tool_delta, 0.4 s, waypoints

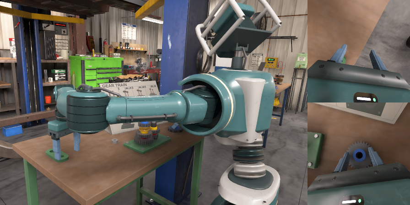R 149 411 1225, -55 81 19, 31 -1 95, 57. L -289 348 696, 0 100 1, -47 0 -88, 70. Base. Camera 1305, 1 22 98, 100 -4 0

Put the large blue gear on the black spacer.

R500500500500500500469 B500500500
